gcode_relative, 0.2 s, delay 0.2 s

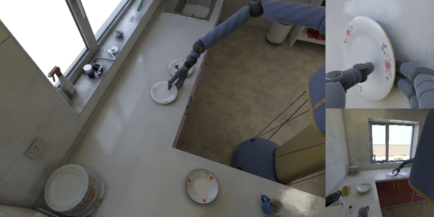R 951 -182 30, 43 42 -80, -58 -56 -60, 20, tips 0 -22 177, 15 20 177, -15 20 177. Base. Camera 782 722 1253, 14 -50 -86, -97 -23 -2

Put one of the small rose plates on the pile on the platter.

G91 G1 X0.3 Y0.3 Z3.2 A0.0 B0.0 C0.0 S16.4
M100 (thumb) 0.0 1.0 0.0
M100 (index) 0.0 -0.9 -0.5
M100 (middle) 0.0 -1.9 -0.5
